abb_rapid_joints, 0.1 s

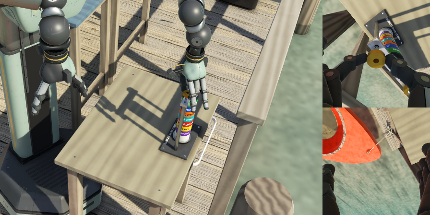R joints -39 141 55 108 -79 36 60, 497 -244 433, 0 0 -100, 0 100 0, 126, tips 0 -75 145, 23 74 147, 0 74 147, -23 74 147. L joints 115 23 -121 81 -74 25 130, 615 182 311, 1 1 -100, -96 27 0, 24, tips 0 21 145, 23 -77 145, 0 -20 146, -23 -85 143. Torso joints 790. Base. Camera 1297 -751 1334, -46 55 -70, 69 72 11
T_ROB_R: MoveAbsJ [-39.4,141.3,54.9,107.7,-79.0,35.6,60.4], vmax, fine, tool0;
T_ROB_R: g_MoveTo 126.1;
T_ROB_R: Set_thumb [0.0,-75.3,145.1];
T_ROB_R: Set_index [23.0,73.6,146.7];
T_ROB_R: Set_middle [0.0,73.6,146.7];
T_ROB_R: Set_ring [-23.0,73.6,146.7];
T_ROB_L: MoveAbsJ [115.2,23.0,-120.5,80.6,-73.9,25.4,129.7], vmax, fine, tool0;
T_ROB_L: g_MoveTo 23.6;
T_ROB_L: Set_thumb [0.0,21.4,144.7];
T_ROB_L: Set_index [23.0,-77.5,144.9];
T_ROB_L: Set_middle [0.0,-19.9,146.0];
T_ROB_L: Set_ring [-23.0,-84.7,142.7];
Set_torso [790.4];
Set_base [0.0,0.0,0.0];

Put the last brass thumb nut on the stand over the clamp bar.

T_ROB_L: MoveAbsJ [114.5,23.1,-120.4,81.0,-73.4,24.6,130.2], vmax, fine, tool0;
T_ROB_L: g_MoveTo 8.4;
T_ROB_L: Set_thumb [0.0,15.3,142.7];
T_ROB_L: Set_index [23.0,-77.2,145.0];
T_ROB_L: Set_middle [0.0,-10.3,143.0];
T_ROB_L: Set_ring [-23.0,-89.7,139.6];
Set_base [-0.1,-0.1,0.0];
